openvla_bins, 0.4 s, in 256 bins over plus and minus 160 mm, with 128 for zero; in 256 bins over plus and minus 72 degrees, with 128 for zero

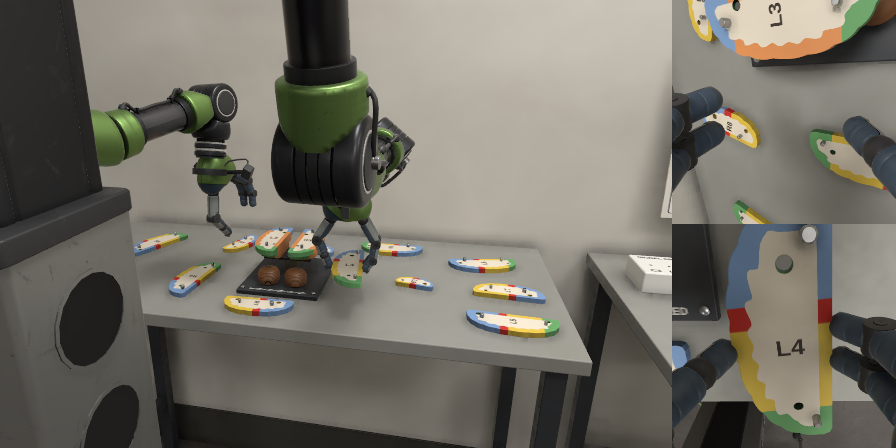R 22 73 938, 2 95 32, 99 2 -10, 55, tips 0 -37 145, 12 35 146, -12 35 147. L -208 -20 1032, 24 71 66, -36 70 -62, 72, tips 0 45 145, 12 -44 146, -12 -44 147. Base. Camera 452, 0 -95 -32

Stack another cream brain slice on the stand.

67 95 171 128 132 130 81 128 128 128 128 128 128 128 128 128 91 138 132 131 166 170 146 128 128 128 128 128 128 128 128 128 128 128 128
